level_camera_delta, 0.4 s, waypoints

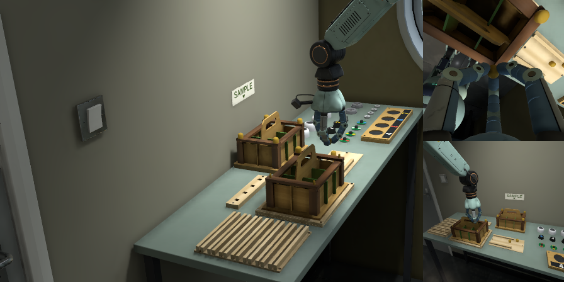R 287 606 1570, 0 100 0, 45 0 89, 12, tips 0 -14 146, 12 7 145, -12 7 146. Base. Camera 772, -3 35 94, 100 8 0

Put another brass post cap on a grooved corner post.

R446477372499481501489t500509495i491493495m509493494
